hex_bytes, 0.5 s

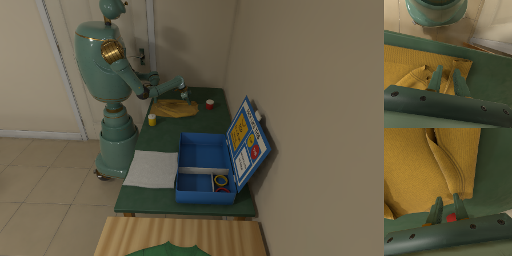R 26 799 1424, 42 90 12, 1 -13 99, 24. L -246 802 1437, -1 99 13, 1 -13 99, 24. Base. Camera 1597, 3 59 80, 100 -5 0

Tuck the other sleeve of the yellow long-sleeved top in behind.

7A074273192886A782C1680A79872E93B7FD801C01800800800
